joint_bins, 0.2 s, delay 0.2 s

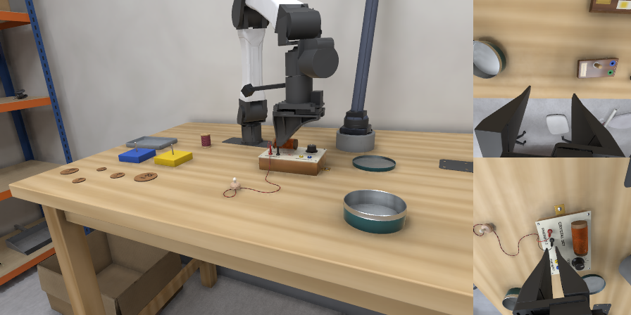R joints 54 4 112 64 90 -43, 236 -111 890, 1 0 -100, -99 -12 -1, 14. L joints 1 25 76 80 90 -4, 399 297 932, -1 -1 -100, 8 100 -1, 75. Camera 846 196 1077, -77 -55 -31, -56 82 -7

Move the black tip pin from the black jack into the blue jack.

126 128 135 121 128 126 46 128 128 128 128 128 128 255
